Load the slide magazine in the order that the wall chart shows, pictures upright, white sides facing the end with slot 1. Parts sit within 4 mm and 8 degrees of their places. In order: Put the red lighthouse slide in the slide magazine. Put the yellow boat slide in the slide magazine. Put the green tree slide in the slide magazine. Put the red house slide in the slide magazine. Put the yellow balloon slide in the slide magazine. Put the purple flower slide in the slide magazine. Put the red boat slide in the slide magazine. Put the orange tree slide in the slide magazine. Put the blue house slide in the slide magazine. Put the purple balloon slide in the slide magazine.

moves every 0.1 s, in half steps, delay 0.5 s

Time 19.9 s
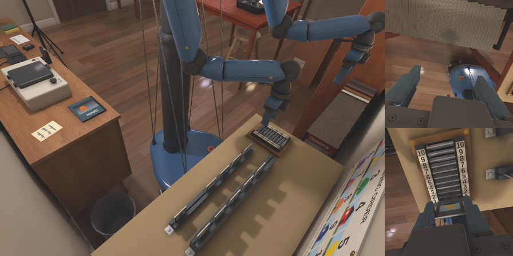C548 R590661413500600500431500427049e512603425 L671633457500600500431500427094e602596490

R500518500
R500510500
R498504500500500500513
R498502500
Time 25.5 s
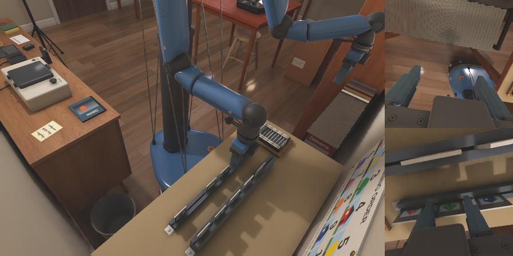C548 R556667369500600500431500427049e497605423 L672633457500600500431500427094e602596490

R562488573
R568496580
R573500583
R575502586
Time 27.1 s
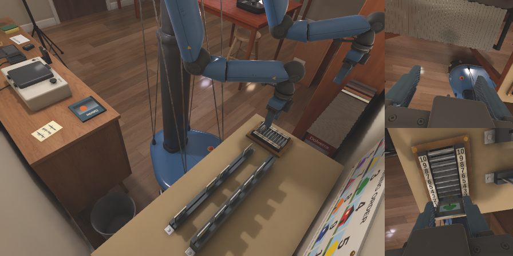C548 R593658411500600500431500427049e514602425 L672633457500600500431500427094e602596490

R500532498
R500528500
R498528500
R500524500
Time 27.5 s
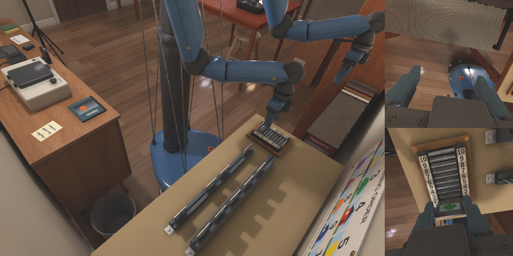C548 R592660411500600500431500427049e514602425 L671633457500600500431500427094e602596490

R500518500
R500512500
R500506500500500500513
hold
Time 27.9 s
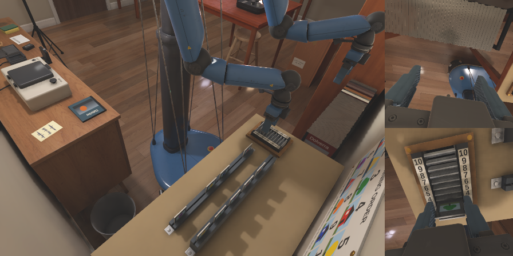C548 R593669411500600500431500427049e514602425 L672633457500600500431500427094e602596490

hold
hold
hold
hold
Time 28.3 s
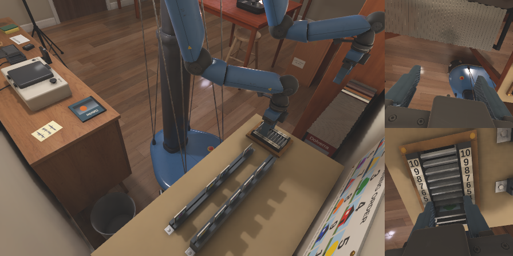C548 R593672411500600500432500427049e515602424 L672633457500600500431500427094e602596490

R500482500
R498462500
R497442496
R494428489
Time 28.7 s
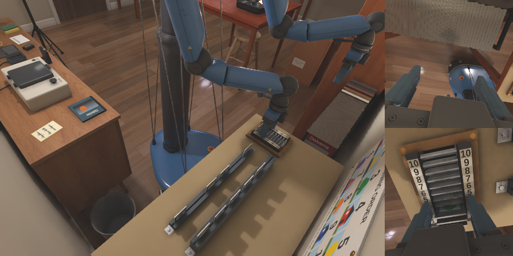C548 R593672411500600500432500427062e515602424 L671633457500600500431500427094e602596490

R489430476
R482444461
R474462446
R467478431
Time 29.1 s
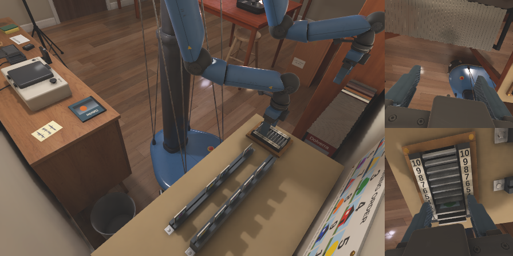C548 R593668411500600500432500427062e514602425 L672633457500600500431500427094e602596490

R462490416
R456496407
R453500402
R454500399
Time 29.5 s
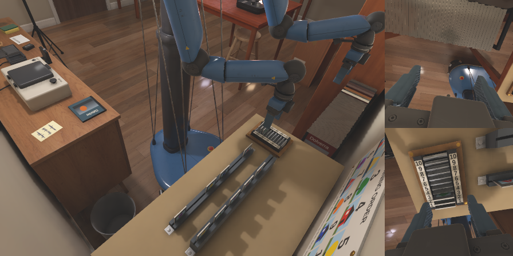C548 R590654406500600500431500427062e513603424 L672633457500600500431500427094e602596490

R455500401
R455500401
R454500399
R454500399
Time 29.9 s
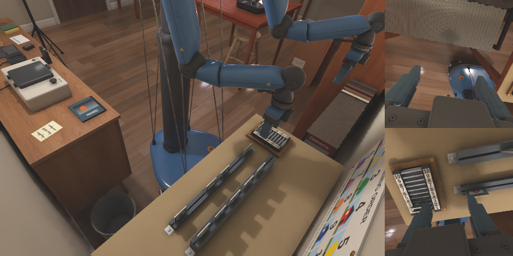C548 R582651388500600500431500427062e510603420 L672633457500600500431500427094e602596490

R456500405
R460504415
R470508437
R482510461
